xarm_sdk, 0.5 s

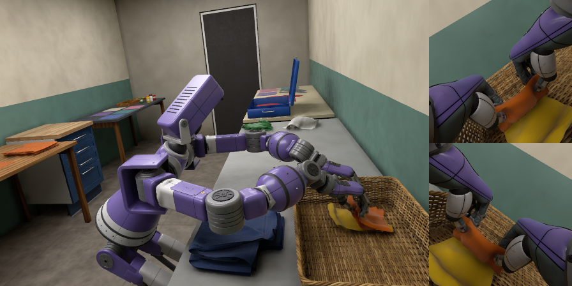R 731 -109 78, 30 10 -95, 93 17 31, 0, tips 17 43 122, 20 59 125, 4 57 124, -12 54 121. L 732 -15 80, 29 -10 -95, -93 19 -31, 0, tips 15 -43 122, 21 -57 125, 4 -58 125, -12 -54 121. Base. Camera 520 -1037 608, -22 93 -28, 97 20 -12
right.set_servo_cartesian([730.8, -109.2, 78.0, 161.8, -2.2, 101.3])
right.set_gripper_position(3)
right.move_thumb(17.3, 42.7, 122.3)
right.move_index(20.2, 58.7, 125.3)
right.move_middle(4.4, 57.3, 124.3)
right.move_ring(-12.2, 54.1, 121.4)
left.set_servo_cartesian([731.7, -14.5, 80.4, -162.1, -1.9, -102.2])
left.set_gripper_position(0)
left.move_thumb(15.3, -42.7, 122.3)
left.move_index(20.7, -57.5, 125.2)
left.move_middle(4.5, -58.1, 125.0)
left.move_ring(-12.2, -53.6, 121.2)
base.move(0.0, 0.0, 0.0)

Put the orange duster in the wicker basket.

right.set_servo_cartesian([717.3, -108.9, 57.8, 165.6, -2.9, 101.1])
right.set_gripper_position(0)
right.move_thumb(17.0, 54.7, 117.2)
right.move_index(20.0, 48.7, 121.8)
right.move_middle(4.6, 54.5, 123.4)
right.move_ring(-12.2, 54.9, 121.5)
left.set_servo_cartesian([717.9, -14.8, 59.9, -165.7, -2.6, -102.1])
left.move_thumb(17.3, -54.9, 117.2)
left.move_index(20.4, -47.9, 121.9)
left.move_middle(4.6, -53.1, 122.8)
left.move_ring(-12.2, -53.5, 121.2)
base.move(-0.1, 0.1, 0.0)
